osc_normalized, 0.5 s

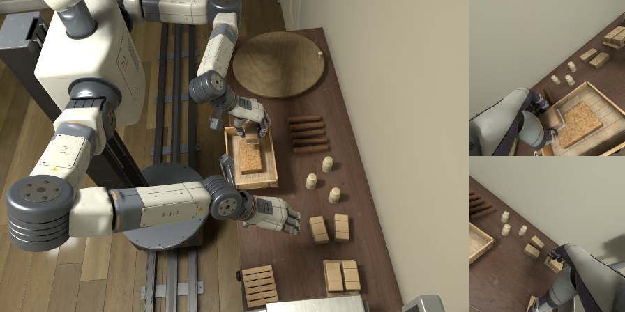R 478 -437 987, 0 1 -100, 100 3 0, 96, tips 15 -12 123, 21 105 124, 4 107 126, -13 107 121, -28 104 102. L 454 -151 970, 0 0 -100, -100 0 0, 33, tips 15 -21 125, 21 -69 126, 4 -69 125, -12 -68 122, -28 -65 109. Base. Camera 448 -794 1861, -5 54 -84, 100 -5 -9

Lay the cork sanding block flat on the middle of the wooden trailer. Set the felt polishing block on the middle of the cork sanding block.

[0.005, -0.039, 0.004, 0.000, -0.011, 0.013, -1.00, 0.000, 0.000, 0.000, 0.000, 0.000, 0.000, 0.000, 0.000, 0.000, 0.000, 0.000, 0.000, 0.000, 0.000, 0.000, -0.039, -0.147, -0.068, 0.000, 0.000, 0.000, 0.62, 0.000, 0.000, 0.000, 0.000, 0.000, 0.000, 0.000, 0.000, 0.000, 0.000, 0.000, 0.000, 0.000, 0.000, 0.000, 0.000, 0.000, 0.000]
